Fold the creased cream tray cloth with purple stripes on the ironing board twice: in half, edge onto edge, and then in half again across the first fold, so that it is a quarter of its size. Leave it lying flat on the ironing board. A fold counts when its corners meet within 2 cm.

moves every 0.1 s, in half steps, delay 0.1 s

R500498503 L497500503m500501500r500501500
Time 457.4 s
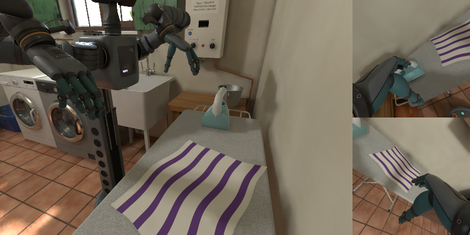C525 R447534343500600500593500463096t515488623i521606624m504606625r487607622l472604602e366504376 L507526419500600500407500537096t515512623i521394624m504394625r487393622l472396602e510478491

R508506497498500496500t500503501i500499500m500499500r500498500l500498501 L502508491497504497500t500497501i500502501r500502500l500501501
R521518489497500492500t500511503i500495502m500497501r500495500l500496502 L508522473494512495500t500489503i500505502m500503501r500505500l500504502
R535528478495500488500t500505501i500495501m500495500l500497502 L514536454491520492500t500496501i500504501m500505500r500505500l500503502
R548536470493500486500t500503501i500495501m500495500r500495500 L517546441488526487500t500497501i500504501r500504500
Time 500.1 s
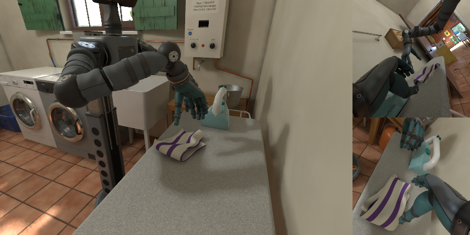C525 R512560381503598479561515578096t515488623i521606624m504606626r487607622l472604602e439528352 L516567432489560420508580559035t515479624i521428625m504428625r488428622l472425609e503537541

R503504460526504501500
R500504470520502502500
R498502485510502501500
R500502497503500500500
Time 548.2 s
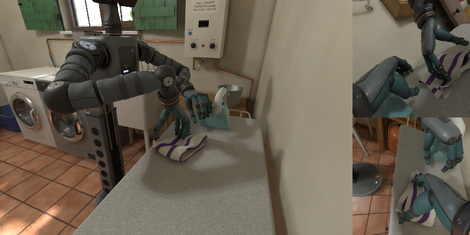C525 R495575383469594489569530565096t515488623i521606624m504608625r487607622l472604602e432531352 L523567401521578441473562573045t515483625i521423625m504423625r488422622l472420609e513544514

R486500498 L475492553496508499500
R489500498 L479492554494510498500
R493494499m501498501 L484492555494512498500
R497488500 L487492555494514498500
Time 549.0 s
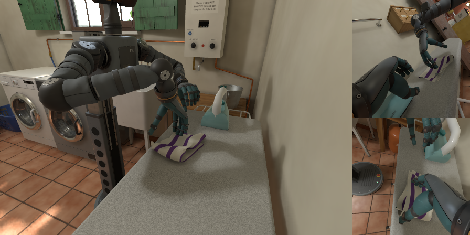C525 R493569380468594489569531565096t515488623i521606624m505606626r487607622l472604602e431529351 L514563423514572432486570571045t515483625i521423625m504423625r488422622l472420609e503540539

R547492477507492483500 L497500500
R548498478510490474500m500501500
R543502482509490471500
R539504483511490472500
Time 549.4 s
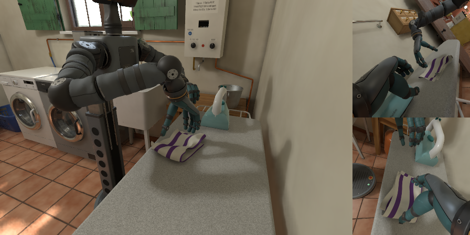C525 R504567376481598493569518570096t515488623i521606624m504606625r487607622l472604602e435530352 L514563424513572432487570570045t515483625i521423625m504423625r488422622l472420609e503540540

R533504487510492477500
R528506490506494481500
R514516496504496490500
R503526500501498496500
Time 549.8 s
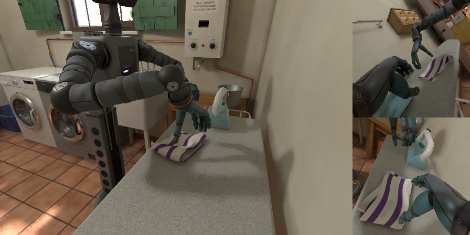C525 R513568373499600500566501575096t515488623i521606624m504607625r487607622l472604602e436532353 L514563424513572432487570571045t515483625i521423625m504423625r488422622l472420609e503540540

R497532503
R497530503
R499526502
R499522502
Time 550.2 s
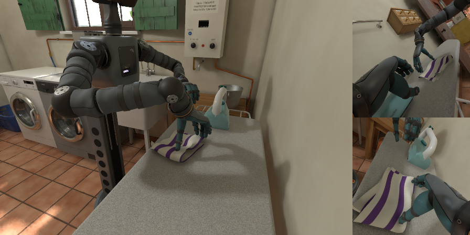C525 R514575372501600501565499576096t515488623i521606624m504607625r487607622l472604602e435535353 L514563424513572432487570571045t515483625i521423625m504423625r488422622l472420609e503540540

R497518503
R497512503
R499508502
hold
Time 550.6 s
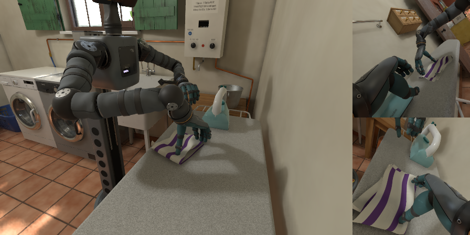C525 R514579372501600500565499576096t515488623i521606624m504607625r487607622l472604602e435536354 L514563424513572432487570571045t515483625i521423625m504423625r488422622l472420609e503540540

R497502503
R497496503
R499476502
R499452502
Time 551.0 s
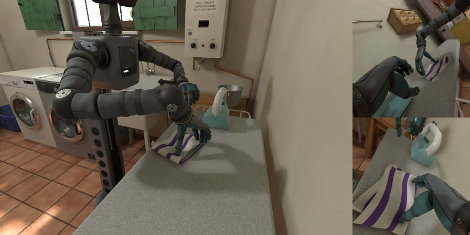C525 R514579373501600500565499576096t515488623i521606624m504607625r487607622l472604602e435536354 L514563424513572432487570571045t515483625i521423625m504423625r488422622l472420609e503540540

R493440505496500499500
R488444508490498499500
R481460515479498500500
R472476523470496500500
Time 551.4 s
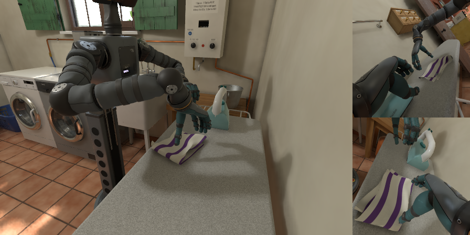C525 R513568373501600497565502576096t515488623i521606624m504607625r487607622l472604602e435532352 L514563424513572432487570571045t515483625i521423625m504423625r488422622l472420609e503540540

R466486526465494501500
R466492526465494501500
R472496523467496501500
R476500519473496500500
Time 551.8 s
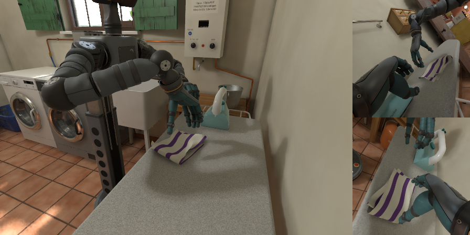C525 R506564377502596472562521576096t515488623i521606624m504607625r487607622l472604602e432528351 L514563424513572432487570571045t515483625i521423625m504423625r488422622l472420609e503540540

R485500511484498500500
hold
R497500503
hold
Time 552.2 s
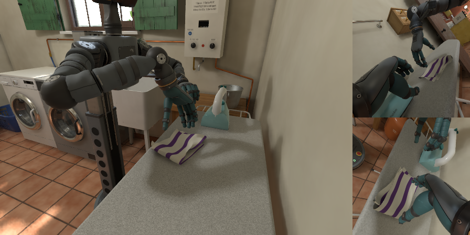C525 R503564379503591459561531573096t515488623i521606624m504607625r487607622l472604602e432528351 L514563424513572432487570571045t515483625i521423625m504423625r488422622l472420609e503540540

R496502505
R491514513
R485526524
R481528528
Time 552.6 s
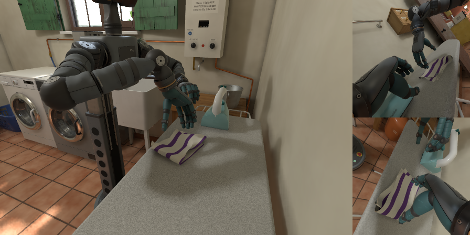C525 R502567381503591460561531573096t515488623i521606624m504607625r487607622l472604602e432528351 L514563424513572432487570571045t515483625i521423625m504423625r488422622l472420609e503540540

R482528527
R486524522
R486518519
R486512519
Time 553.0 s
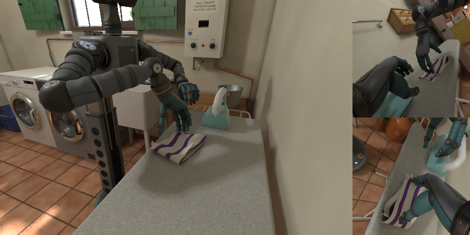C525 R499572386503591460561531573096t515488623i521606624m504607625r487607622l472604602e430531351 L514563424513572432487570571045t515483625i521423625m504423625r488422622l472420609e503540540

R487508515
R489506512
R492506509
R495506506
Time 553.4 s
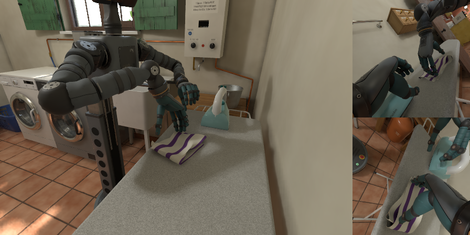C525 R496574389503591460561530573096t515488623i521606624m504607625r487607622l472604602e430532351 L514563424513572432487570571045t515483625i521423625m504423625r488422622l472420609e503540540

R497508503
hold
hold
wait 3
R499500502499500502500
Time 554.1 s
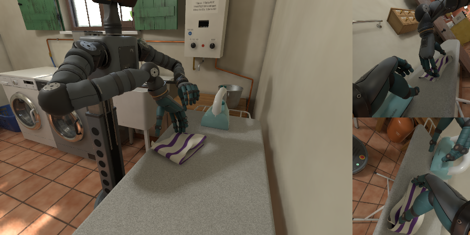C525 R496576389503591460561530573096t515488623i521606624m504607625r487607622l472604602e429532351 L514563424513572432487570571045t515483625i521423625m504423625r488422622l472420609e503540540

Ri499500500
R499498502
R499490502
R498482499
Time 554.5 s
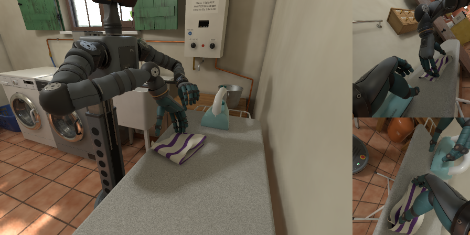C525 R496575389502591459561531573096t515488623i521606624m504607625r487607622l472604602e430532351 L514563424513572432487570570045t515483625i521423625m504423625r488422622l472420609e503540540

R505476491e504484495
R509472484i501500500
R511468478
R511468475
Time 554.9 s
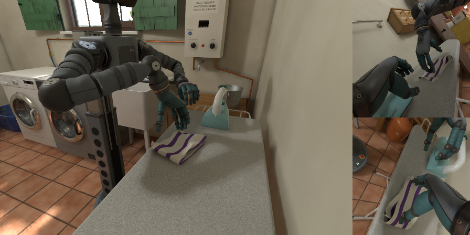C525 R498570386502591459561531573096t515488623i521606624m504607625r487607622l472604602e431529351 L514563424513572432487570570045t515483625i521423625m504423625r488422622l472420609e503540540

R511470478
R509476484
R504486493
hold
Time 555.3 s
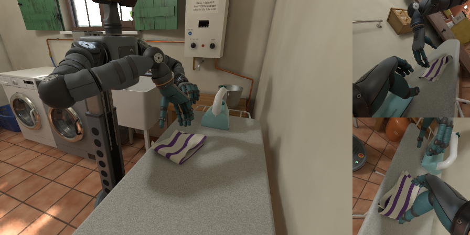C525 R500564382502591459561531573096t515488623i521606624m504607625r487607622l472604602e432527350 L514563424513572432487570571045t515483625i521423625m504423625r488422622l472420609e503540540

R499498502
hold
R497498497501500498500 L500500500502500501500t500503500i500498500m500497501r500497500l500497500
R487496478507500501500 L498498490509492502500t500504500i500497500r500496500l500496500
R476492455514500502500 L492496479516482506500t500503500i500498500r500498500l500498500
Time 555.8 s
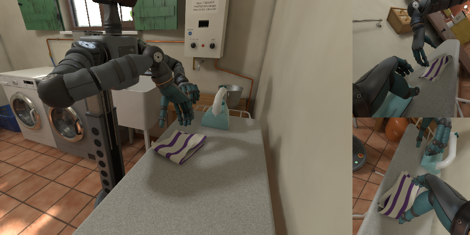C525 R500564381502592460561530574096t515488623i521606624m504607625r487607622l472604602e431527350 L515563424513573433485568571047t515484625i521422625m504422625r488421622l472419609e503540540

R468488437519500503500 L490498472522476509500t500506500i500494500m501495500r500495500l500495500e538486448
R466484430520500502500 L491500471525474508500t500502500i500498500m501498500r500498500l500499500e541488432
R464484429521500503500 L494502468525474508500t500507500i500493500m500493500r500493500l500494500e537494421
R464486429520500504500 L497504468525474508500t500502500i500498500m500498500r500498500l500499500e531496410
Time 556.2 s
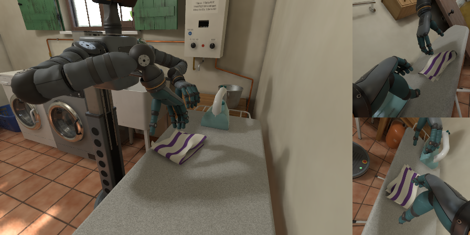C525 R493561367500597474560521577096t515488623i521606624m504607625r487607622l472604602e420524349 L513564418519584449468555577056t515489625i521418626m504417626r488417622l472415609e511537529

R466486430520500504500 L499504467525474508500t500507500i500493500m500493500r500493500l501496500e527492406
R466486433520500504500 L502506467526474507500t500503500i500498500m500498500r500498500
R471488445516500503500 L502508467526474507500t500508500i500493500m500493500r500493500l500493498
R478492459511500502500 L502508467525474508500t500508500i500492500m500492500r500492500l500492497
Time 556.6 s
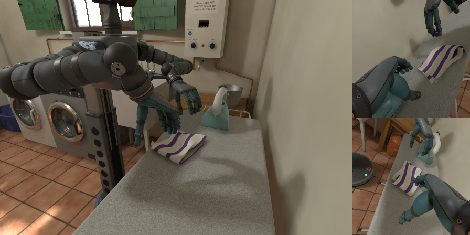C525 R486558352497599490560510580096t515488623i521606624m504607625r487607622l472604602e414521349 L514565410521593470449537578067t515495625i521412626m504412626r488411622l473410609e517536509

R487494478507500501500 L506510466525474508500
L512516462525474508500
L514522459523474507500
L516526461523476507500
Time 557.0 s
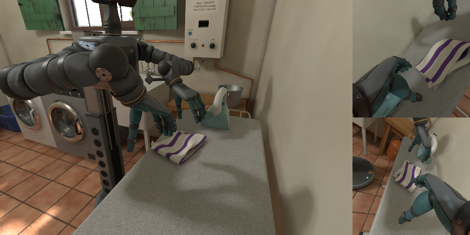C525 R484558347497600495560506580096t515488623i521606624m504607625r487607622l472604602e414521349 L516569402518598493432518571083t515502625i521404626m504404626r488404622l473403606e517533489

L517526462520478507500
L516522466516480506500e476480436
L509512484510488504500
hold
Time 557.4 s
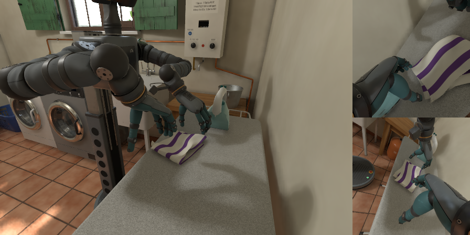C525 R484558347496600495560507580096t515488623i521606624m504607625r487607622l472604602e414521349 L519574395512599510421503561083t515502625i521404626m504404626r488404622l473403606e512531472

L499500504
L500500503
hold
L499502502t500501500
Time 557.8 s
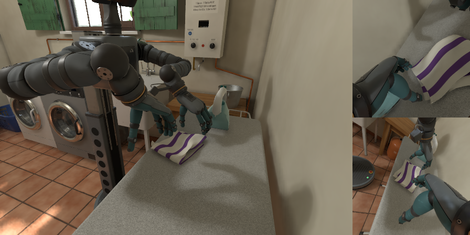C525 R484558348496600494560507580096t515488623i521606624m504607625r487607622l472604602e414521349 L520575395512599510421503561083t515502625i521404626m504404626r488404622l473403606e511530471

L499512504
L499522504498502499500
L499522504
L499518504500502500500
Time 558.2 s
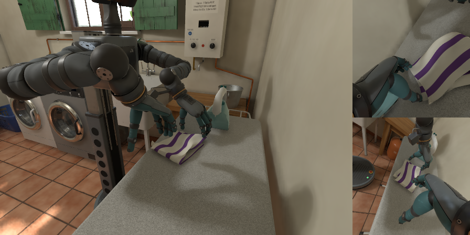C525 R484558347496600495560507580096t515488623i521606624m504607625r487607622l472604602e414521349 L520578395512599510421504561084t515503625i521404626m504404626r488404622l473403606e511532471

L499512504
L499506502t500501500i500498500m500498500r500498500l500498499
L497502503500494500500
L495502503500488500500t501503500i500496500m500496500r500496500l499497498
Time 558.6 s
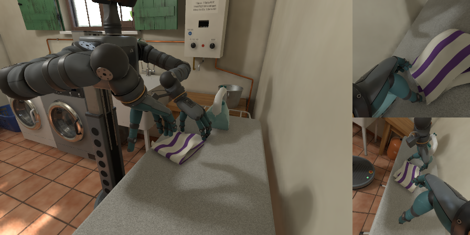C525 R484558348496600494560507580096t515488623i521606624m504607625r487607622l472604602e414521349 L520580395512599510421503561085t514504625i521403626m504403626r488403622l473403606e511533472

L493502505500486500500t502504500
L493500505500484500500t503506499i500497500m500496499r500496500l499496498
L493500505500486500500t503506499i500498500
L495500503500488500500
